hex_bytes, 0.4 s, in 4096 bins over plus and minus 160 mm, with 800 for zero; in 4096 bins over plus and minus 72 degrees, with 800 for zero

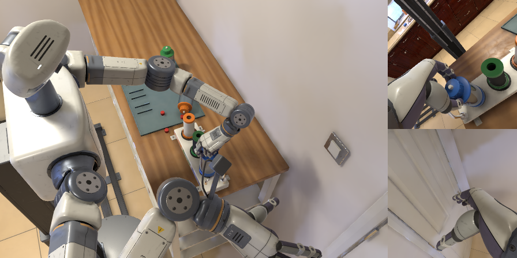R 184 603 218, 81 48 33, 43 -12 -90, 96, tips 15 -12 123, 21 106 124, 4 106 125, -13 107 122, -28 104 102. L 66 1082 689, 0 100 1, 96 -1 29, 48, tips 15 -15 124, 24 -78 126, 6 -78 125, -10 -40 65, -21 -39 59. Base. Camera 1269, 1 81 59, 100 -1 0

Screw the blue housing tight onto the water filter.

80080080080080080000080080080080080080080080080080080080080080080080280280D8038043997F9800800800800800800800800800800800800800800800800800800
